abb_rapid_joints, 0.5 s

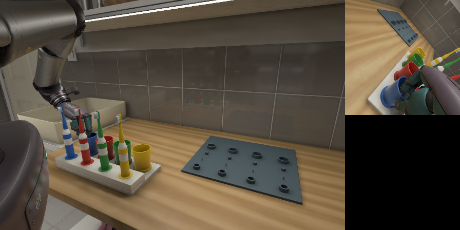R joints -62 76 42 59 116 -101 -28, 235 496 73, 0 -15 -99, 67 -73 11, 3, tips 14 36 125, 21 53 126, 4 53 124, -10 40 66, -21 39 60. Torso joints 762. Base. Camera 196 -241 351, 46 84 -29, 87 -49 -3
MoveAbsJ [-62.3,76.3,42.2,58.9,115.7,-101.3,-27.9], vmax, fine, tool0;
g_MoveTo 2.8;
Set_thumb [13.8,35.5,125.0];
Set_index [20.9,53.4,126.2];
Set_middle [4.1,53.2,124.3];
Set_ring [-10.1,40.2,65.8];
Set_little [-21.4,39.0,59.7];
Set_torso [762.3];
Set_base [0.0,0.0,0.0];

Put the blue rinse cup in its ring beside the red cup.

MoveAbsJ [-61.7,73.6,43.0,60.0,116.4,-103.1,-28.5], vmax, fine, tool0;
g_MoveTo 18.4;
Set_thumb [15.0,29.8,124.2];
Set_index [22.4,64.0,125.1];
Set_middle [5.7,62.7,124.8];
Set_little [-21.1,39.0,59.7];
Set_base [0.1,0.1,0.0];
